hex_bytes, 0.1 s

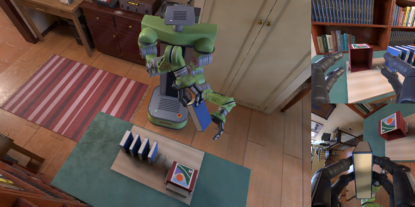R 177 747 466, 41 63 -66, -68 69 23, 27, tips 18 -21 146, 18 22 146, -18 22 146, -18 -21 146. L 299 999 428, -63 0 -78, -78 0 63, 80, tips 18 48 147, 18 -48 147, -18 -48 147, -18 48 147. Base. Camera 1199, -1 85 53, 100 1 0

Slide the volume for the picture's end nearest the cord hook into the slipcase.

7EC82C825800800800E718008008008008008008008008008008008007C77FD8048008008005DC800800800800800800800800800800800800800800800
